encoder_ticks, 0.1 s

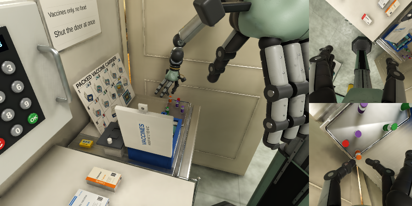R joints 79 107 -128 91 -36 7 51, 199 -659 78, 13 6 -99, 91 39 14, 24, tips 0 -21 145, 23 102 129, 0 20 147, -23 102 129. L joints 133 23 -96 114 -84 40 -89, 406 61 526, 0 0 -100, 0 -100 0, 126, tips 0 76 145, 23 -74 147, 0 -74 147, -23 -74 147. Torso joints 934. Base. Camera 595 230 665, -26 -78 -57, -95 31 1
2949,3266,596,3087,1644,2131,2632,24,0,-21,145,23,102,129,0,20,147,-23,102,129,3561,2312,955,3348,1097,2508,1039,126,0,76,145,23,-74,147,0,-74,147,-23,-74,147,934,0,0,2048

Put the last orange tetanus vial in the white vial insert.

2950,3258,578,3081,1662,2133,2637,23,0,-21,145,23,102,129,0,20,147,-23,102,130,3561,2312,955,3348,1097,2509,1038,126,0,76,145,23,-74,147,0,-74,147,-23,-74,147,934,0,0,2048
